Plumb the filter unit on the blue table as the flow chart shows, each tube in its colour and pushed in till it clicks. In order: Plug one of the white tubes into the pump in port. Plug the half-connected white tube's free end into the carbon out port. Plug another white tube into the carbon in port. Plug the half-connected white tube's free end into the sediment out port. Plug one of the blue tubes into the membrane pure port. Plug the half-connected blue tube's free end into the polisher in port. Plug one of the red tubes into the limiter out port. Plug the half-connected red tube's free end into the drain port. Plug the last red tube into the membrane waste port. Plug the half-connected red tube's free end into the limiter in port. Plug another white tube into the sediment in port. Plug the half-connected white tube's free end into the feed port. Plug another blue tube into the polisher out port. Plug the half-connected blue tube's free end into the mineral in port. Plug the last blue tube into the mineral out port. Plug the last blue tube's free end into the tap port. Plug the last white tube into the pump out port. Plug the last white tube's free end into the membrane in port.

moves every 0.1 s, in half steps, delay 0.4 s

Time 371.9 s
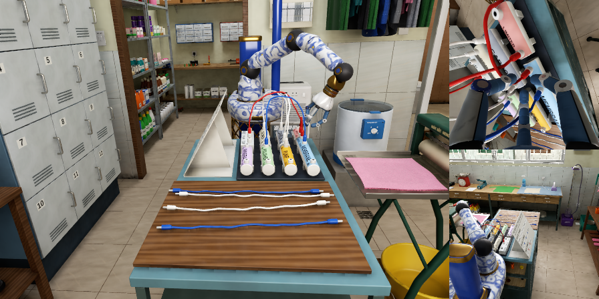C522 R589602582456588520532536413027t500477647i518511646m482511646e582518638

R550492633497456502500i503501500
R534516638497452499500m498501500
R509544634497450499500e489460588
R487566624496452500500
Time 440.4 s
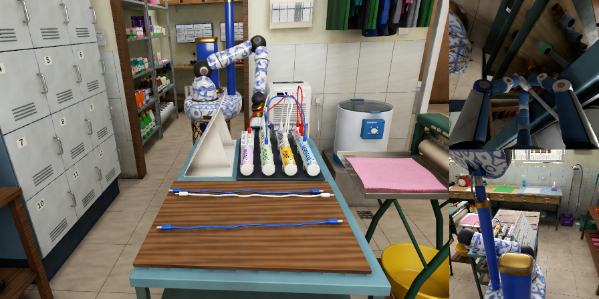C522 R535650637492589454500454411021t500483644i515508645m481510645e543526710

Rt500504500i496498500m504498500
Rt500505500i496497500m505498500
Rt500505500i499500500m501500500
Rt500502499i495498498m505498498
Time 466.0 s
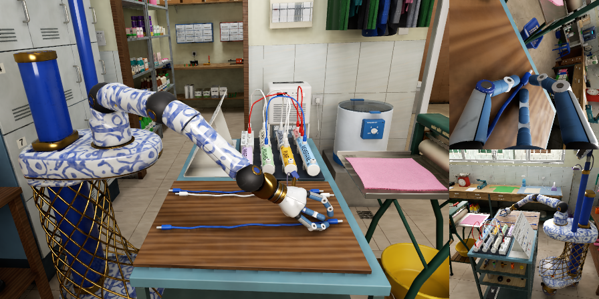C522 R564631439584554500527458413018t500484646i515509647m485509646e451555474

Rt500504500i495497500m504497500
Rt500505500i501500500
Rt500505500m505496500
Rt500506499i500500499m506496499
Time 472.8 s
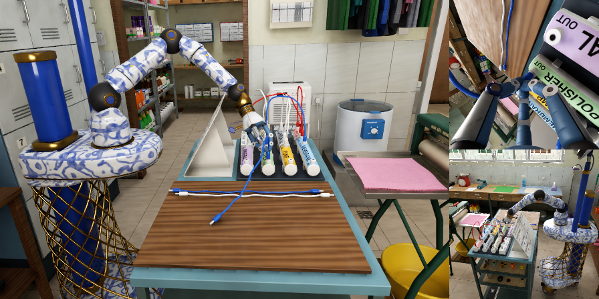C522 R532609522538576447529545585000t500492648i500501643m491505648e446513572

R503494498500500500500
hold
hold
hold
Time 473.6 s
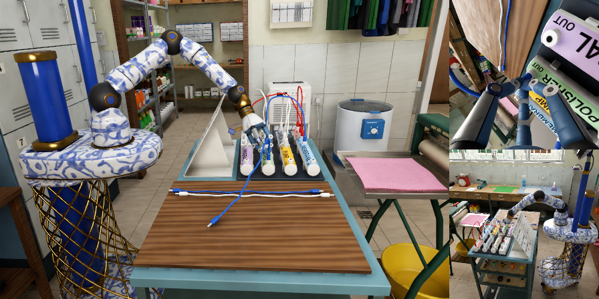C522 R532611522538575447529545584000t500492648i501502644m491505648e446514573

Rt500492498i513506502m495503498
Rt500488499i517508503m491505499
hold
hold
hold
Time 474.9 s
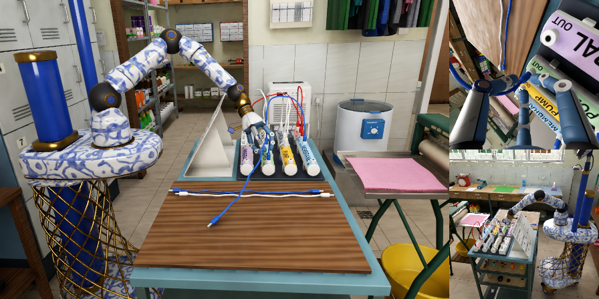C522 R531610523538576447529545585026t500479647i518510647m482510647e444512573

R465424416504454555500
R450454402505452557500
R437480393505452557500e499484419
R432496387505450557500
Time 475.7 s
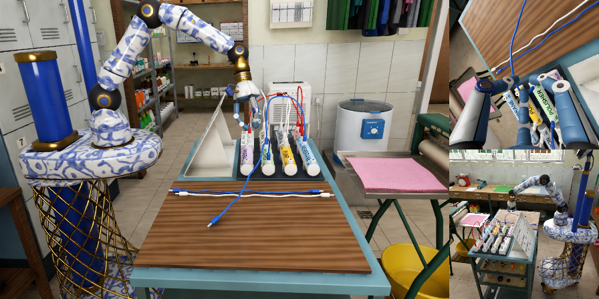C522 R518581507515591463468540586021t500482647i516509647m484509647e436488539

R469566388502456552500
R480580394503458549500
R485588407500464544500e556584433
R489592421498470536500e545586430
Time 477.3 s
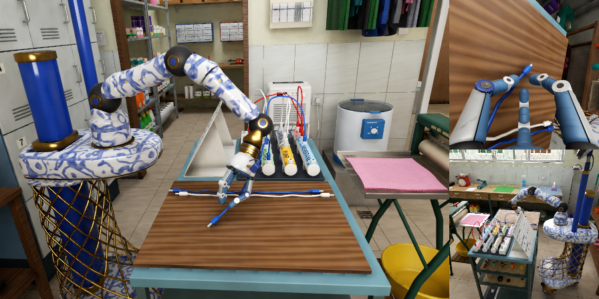C522 R494621451454576454412467533021t500482647i516509647m484509647e462525505

R477526481502500496500
R485524486502500496500
R490520492
R496516498
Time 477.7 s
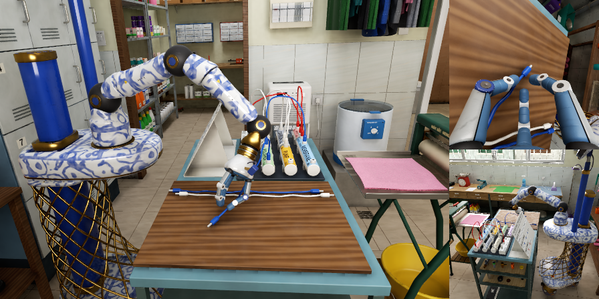C522 R492623449455577455411468534021t500482647i516509647m484509647e461525504

R499512498t500503500i497498500m503499500
R500508500t500505500i495497500m505498500
Rt500505500i495497500m505497500
R501500502t500505500i494497499m505497500
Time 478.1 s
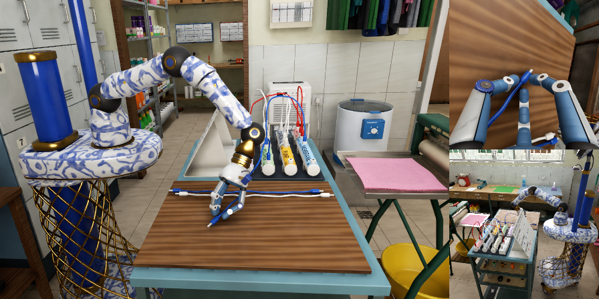C522 R488628446456579457411469534021t500482647i516509647m484509647e461526502

R501500502t500505500i494497499m505497500
R501502502t500505500i499499500m505497500
R501502502t500506499i499499499m501499499
R501502502t500507499
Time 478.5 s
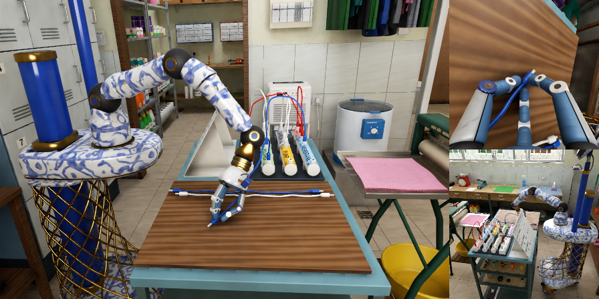C522 R488630446456579456411469534012t500486647i512507647m488508647e461527501

Rt500507496i490495495m509494495
Rt500507496i489494495m511492495
Ri489493495
hold
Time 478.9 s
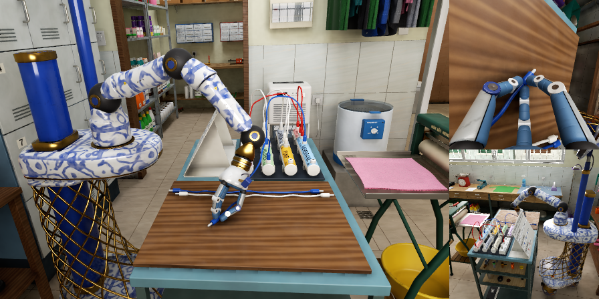C522 R489630447456579456411469534008t500489648i512507648m490507648e461527502

hold
hold
R502490499
R504474502499500498500
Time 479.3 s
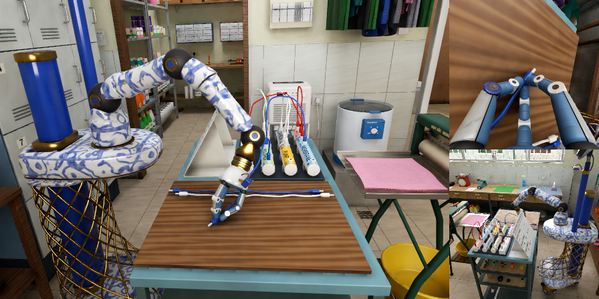C522 R489630447456579456411469534006t500490647i511506647m491506648e461527502

R509450511495504491500
R514430520490508478500
R521420532480516461500
R525418543471520447500
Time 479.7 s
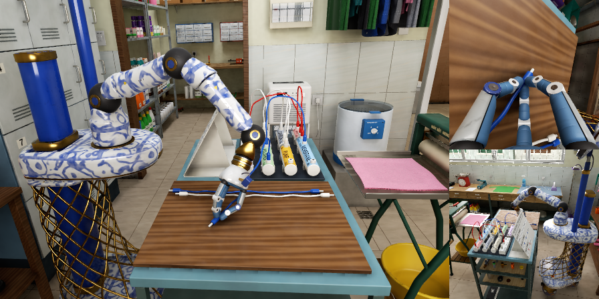C522 R489629447456579456411469534004t500490647i508504646m491505648e461527502

R528418551470522441500
R525416555473522437500
R524414560475522433500
R524416565477522432500e443442596
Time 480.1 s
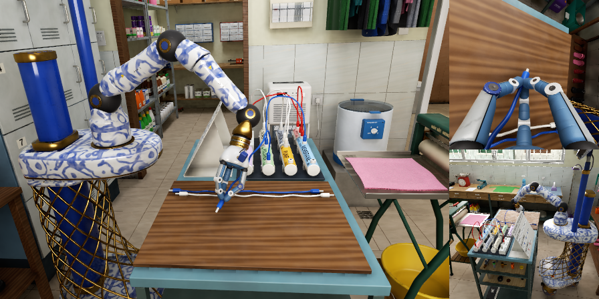C522 R492617450466581452410487541001t500490647i505503645m491505648e457514508

R526416575478526434500
R524420585482532437500
R525426594487540443500
R526432600492546447500
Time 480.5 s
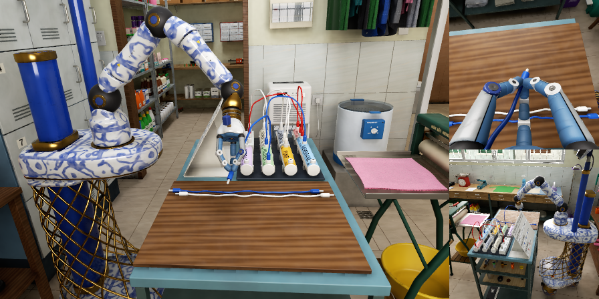C522 R499597463498577437426542553001t500490647i505502645m491505648e446496525

R527440605496552454500
R527446609502558460500
R530454610508562465500
R532460611513568471500
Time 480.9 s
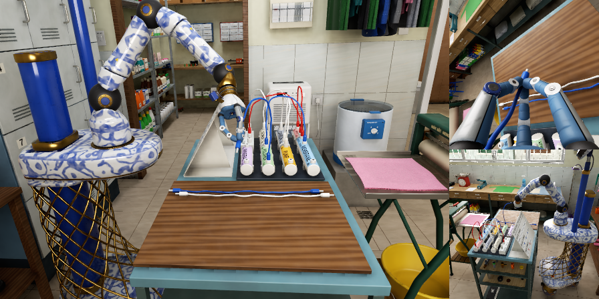C522 R505580481514566426466573559001t500490647i505502645m491505648e435489543

R532468611517570478500
R532478611521572481500
R530492615521568481500
R525506615520562479500
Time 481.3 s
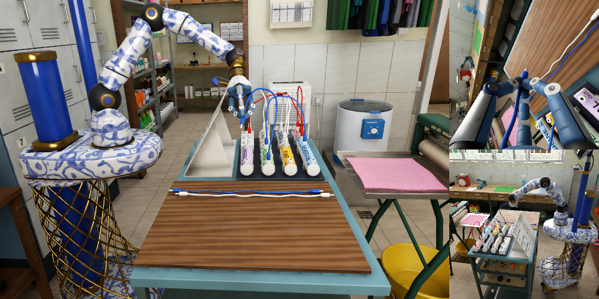C522 R510569503502565424515575565001t500490647i504502645m491505647e435491552

R520524618517552474500
R515542614512540470500
R512558611504530467500
R510574605497522467500
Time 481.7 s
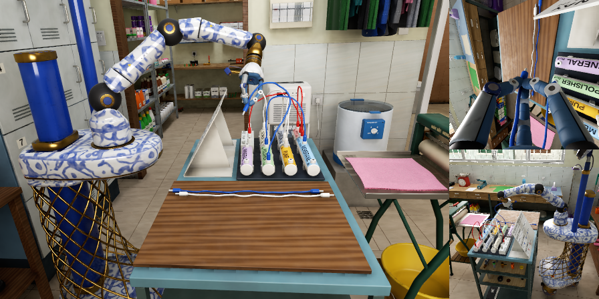C522 R516565527479576439557560556000t500490647i504502645m492505647e447504557

R511596591485510470500
R509608571478498474500
R502608547478492483500e483554566
R493592527484492488500m509494495
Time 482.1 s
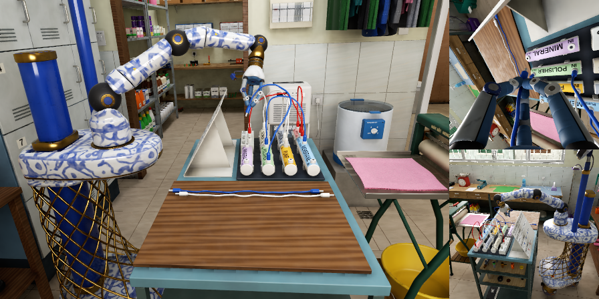C522 R520574551483584448582542540000t500490647i504502645m492505647e452514563

R488564512
R490540503
R494520501
hold
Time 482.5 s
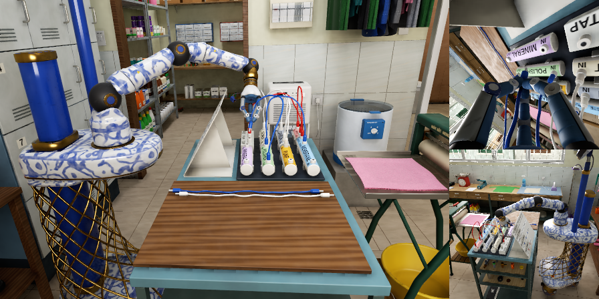C522 R522592563495578437588534535000t500490647i504502645m492505647e450525577

R500500500
hold
hold
hold
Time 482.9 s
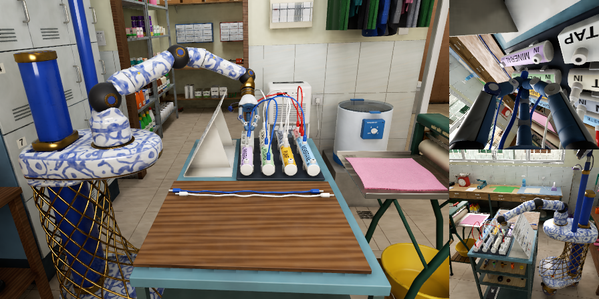C522 R520602565498575434588533535000t500490647i504502645m492505647e448528581

R495500499511506491500
R490502499524512481500
R485502497533516476500
R485504497535518477500
R486504499534518478500
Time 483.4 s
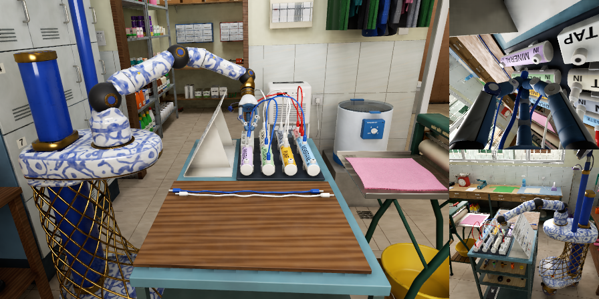C522 R520602565498576435588533535000t500490647i504502645m492505647e448528581

R487502498530514480500
R494504497518508487500
R500508493
R507510492
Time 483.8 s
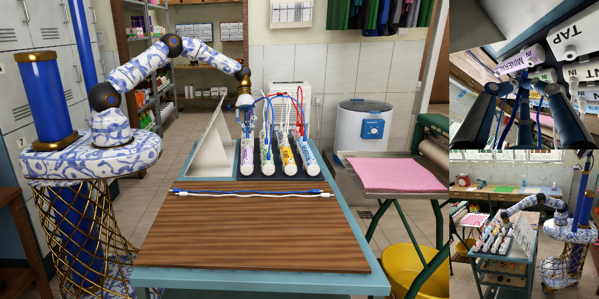C522 R517604565504587451595513530000t500490647i504502645m492505647e443515578

R504508491
R501506495
R500508500
R499508503
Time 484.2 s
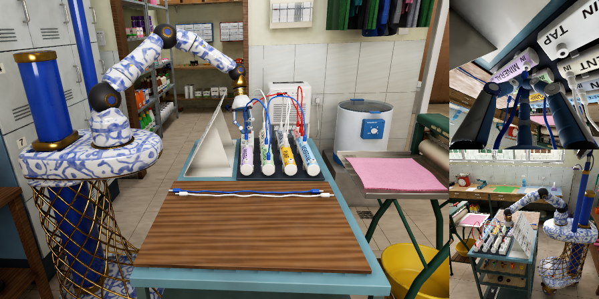C522 R516605565510592463597499524000t500490647i504502645m492505647e440508574

hold
R498504501
hold
R500502500
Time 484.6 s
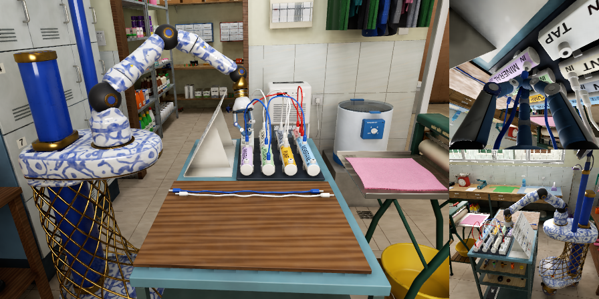C522 R517607564510592463597499524000t500490647i504502645m492505647e441509574

hold
hold
R500506500
R500510500
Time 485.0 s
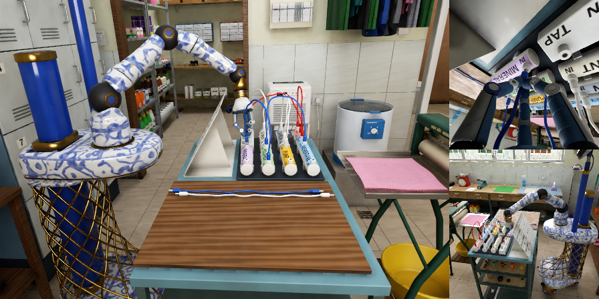C522 R517608564510592463597499524000t500490647i504502645m492505647e441509575

R498514501
R498516501
R498516501
R498520501
R498522501
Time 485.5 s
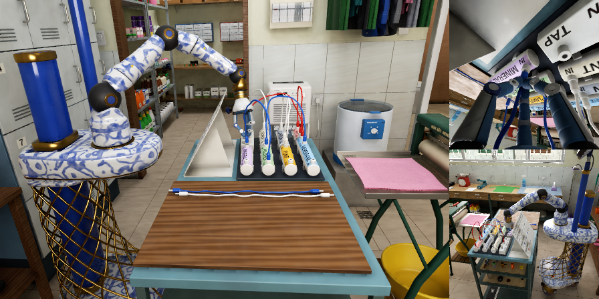C522 R517609564510592463597499524000t500490647i504502645m492505647e441510575

R500500500500500500500
hold
hold
hold
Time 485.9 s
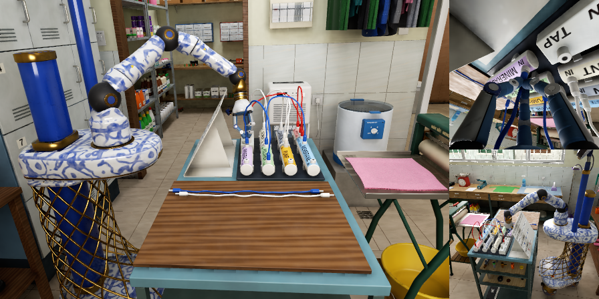C522 R517610564511592462597499524000t500490647i504502644m491506647e441510575

hold
hold
R498498501501500502500
hold
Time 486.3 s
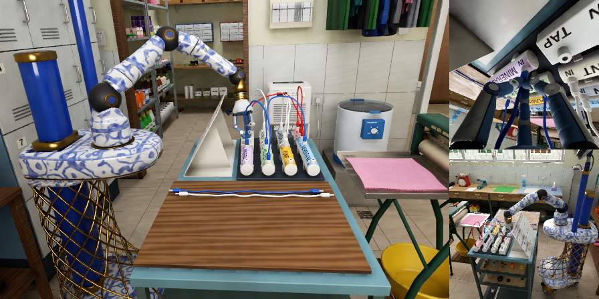C522 R517610564511592462597499524000t500490647i504502644m492505647e441510575

R497498499
R497502499
R497508499
R498512501
R498516501
R498520501
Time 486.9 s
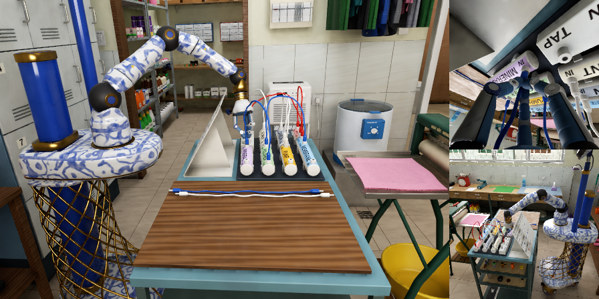C522 R517610564510592463597499524000t500490647i504502644m492506647e441510575

R499522498
R499526498
R503500501500500500500
R500498500501500502500
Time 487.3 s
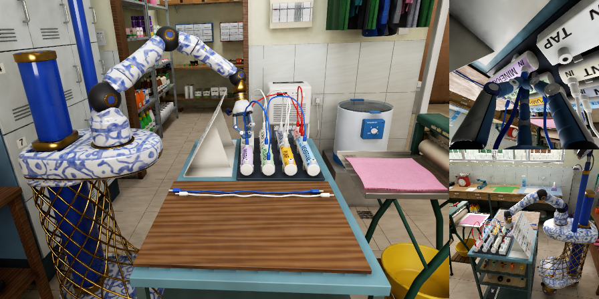C522 R517610564510592463597499524000t500490647i504502644m492506647e442511575

hold
R497502499
hold
hold
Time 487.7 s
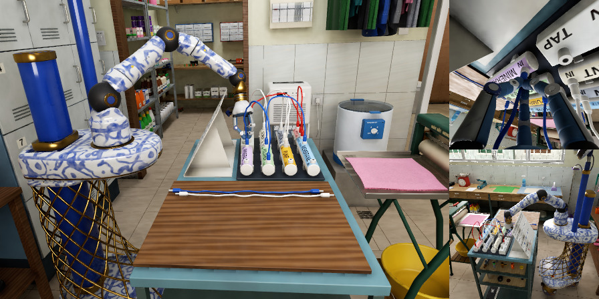C522 R517611564511592462597499524000t500490647i503502644m491506647e441511575

hold
R497504499i499499499m509495495
Rt500501498i504502500m503498497
R497504499t500492499i511506502m495503499
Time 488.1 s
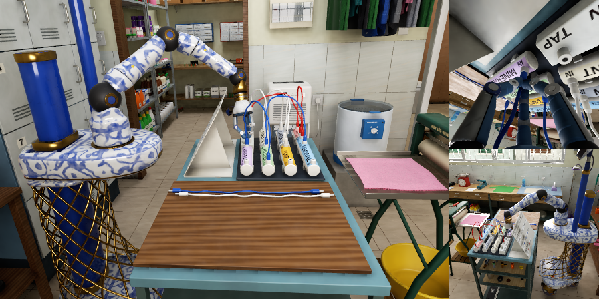C522 R517610564511592463597499525000t500490647i503502644m491505647e442511575

Rt500489500i514508503m491504500
Rt500489500m491504499
Rt500495500m493503500
Rm497501500
Rm500500501
R499496503
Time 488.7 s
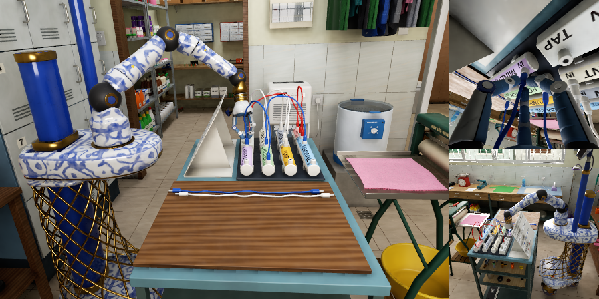C522 R516611564510592463597499525018t500482647i514508646m485509647e442511575

R499486505500502500500m501500500
R498464513500506500500
R498442520500514500500
R504416527500536500500
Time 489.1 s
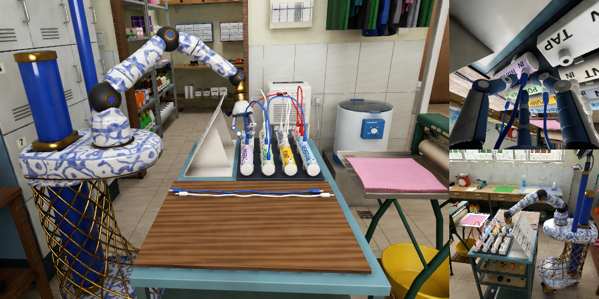C522 R516611564510592463597499524026t500479646i518510647m481511647e442511575

R511396531500558500500
R510378524501558502500
R505366516501546502500
R500360500500534500500
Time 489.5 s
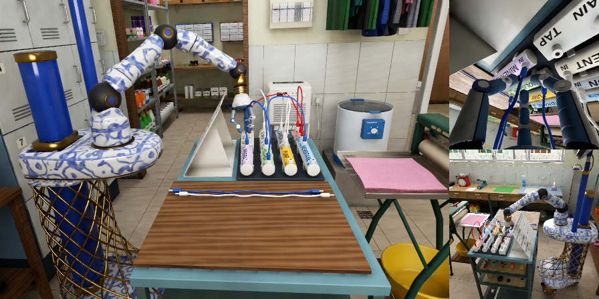C522 R516602568507592462599499517026t500479646i518511647m482511647e440509575

R502362483501528497500t500502500i498499499m502499500
R511380447505534488500t500502499i495497498m504498498
R521404409510546478500t500508497i488493495m511494495
R530434381514556469500t500501500i499499500m502499500
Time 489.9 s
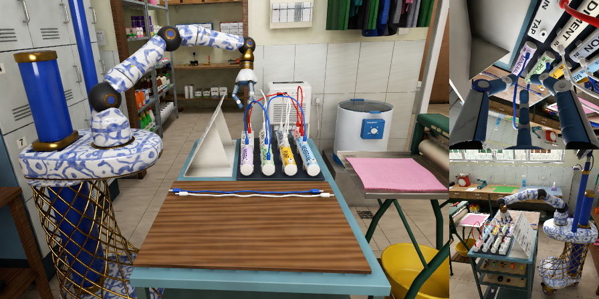C522 R517580572495593463599499483026t500479646i518511647m482511647e443510573

R535460369514560464500t500505498i494497497m506496497
R539480364513558462500t500497502i506503503m495502503
R544496361515556461500e488470456
R546518369515552461500
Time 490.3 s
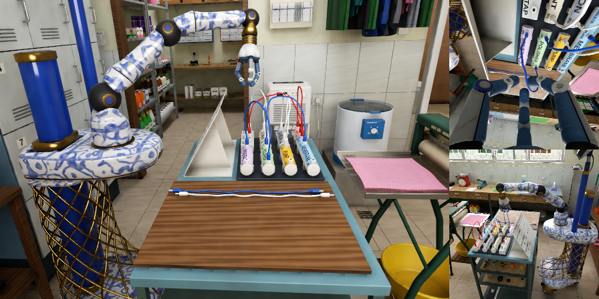C522 R520553559495595470588489453012t500484645i511506644m488507644e444505564

R550536371513548462500
R551558382511538463500m499501500
R553574388510532466500
R553586397509528467500
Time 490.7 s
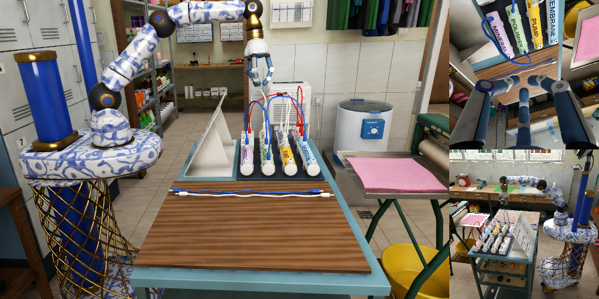C522 R529550532510597479556477421018t500482646i515508646m485508646e442497553

R553594404507524468500
R549602413506518471500
R547608422506510475500
R543620438503496482500
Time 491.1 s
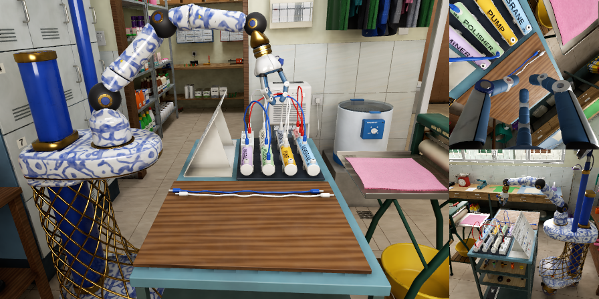C522 R540563507527594482526475407021t500481647i516509647m484509646e445497545

R537628456501484486500
R527628475499482487500
R521618488497484483500
R516608495495490480500
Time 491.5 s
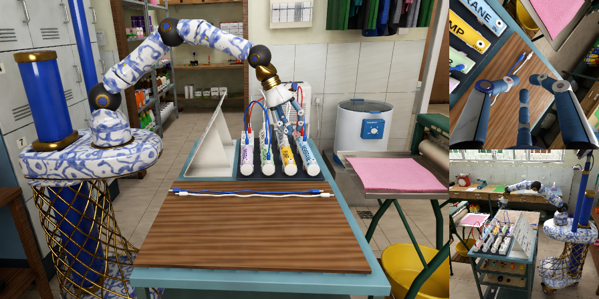C522 R550584490542589483511476403021t500481647i516509647m484509646e453504536

R512598497494494478500
R509574499495496480500
R505550501495498484500
R504526502
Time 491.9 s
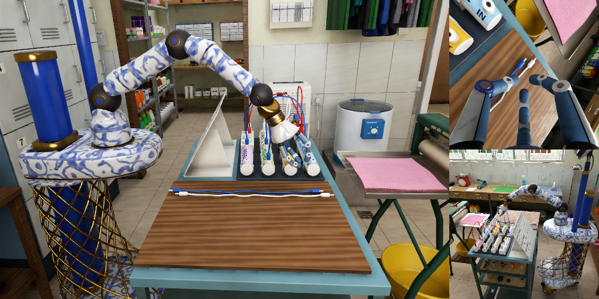C522 R556609485552584486518474405021t500481647i516509647m484509646e460514525

hold
hold
hold
R514512496
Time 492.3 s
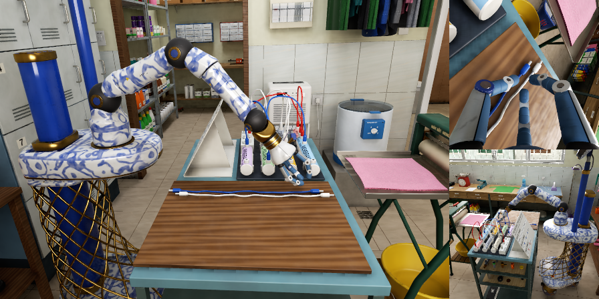C522 R558622484561578484516468407021t500481647i516509647m484509646e461520513

R528526493
R526534494502498499500
R517528497
R508520502
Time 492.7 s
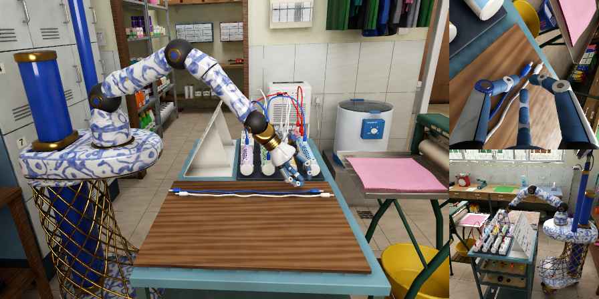C522 R558623484562577484516468407021t500481647i516509647m484509646e461521511

R505514513499500498500
R500510521499500494500
R498506520496500489500
R493508511493500476500
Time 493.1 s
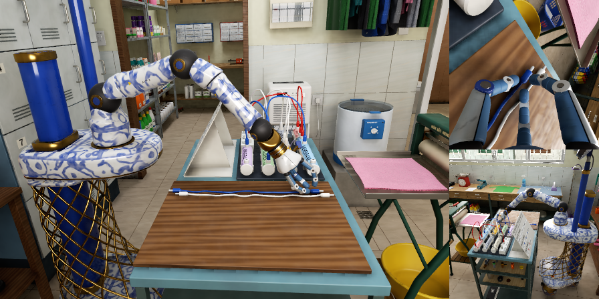C522 R563629483563577486517469407021t500481647i516509647m484509646e465528511

R493506504491500466500
R495504499493500465500t500495503m498499501
R500506500496500473500t500496502i498499500m499499501
R499506503497498483500t500502501i495497499m503497500
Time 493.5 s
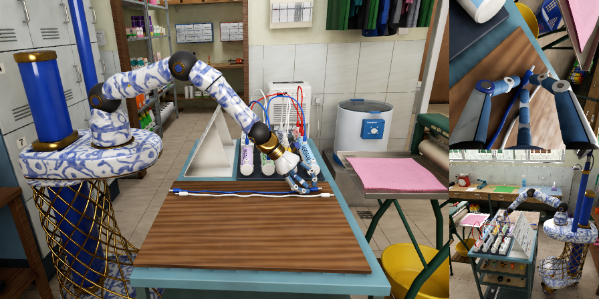C522 R564631487567572484515465407019t500484645i516509647m485510646e464529508

Rt500503501
R500508500t500504501i495497500m504497500
Rt500504500i496498500m503497500
R497506499t500504500i496498500m503497500
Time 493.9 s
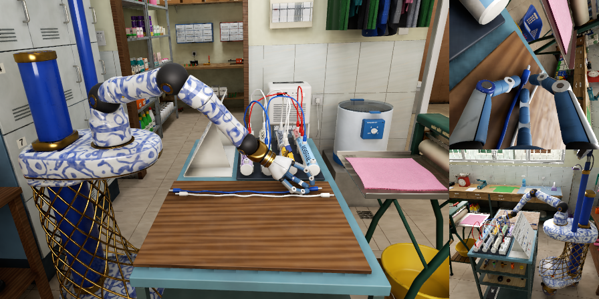C522 R563631487581556480506459409018t500484646i515509647m485510646e458537488

R497506499t500504500i495497500m503497500
Rt500504500m504497500
Rt500505500i499500500m504496500
Rt500506499i500500499m505495499
